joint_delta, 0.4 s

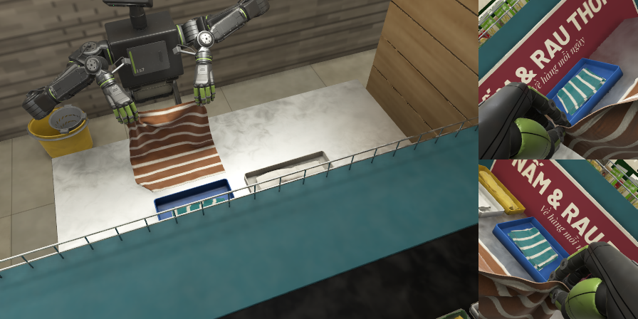R joints 83 50 -51 131 -116 89 -127, 440 -133 1113, 26 9 -96, 90 33 28, 0, tips 16 49 121, 25 55 125, 4 53 124, -13 50 122, -28 52 109. L joints 143 52 -121 130 -106 51 -113, 443 130 1113, 25 -10 -96, -90 33 -27, 0, tips 16 -52 120, 24 -56 126, 3 -49 123, -12 -48 122, -28 -50 110. Torso joints 383. Base. Camera 1592 -105 2164, -61 20 -77, 34 94 -2

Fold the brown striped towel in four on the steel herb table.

R471510481537514518530500t503523487i495482492m501493496r500500500l500500500 L491490473536508510523500t504480488i495520491m501505497r500500500l500500500 B500500500
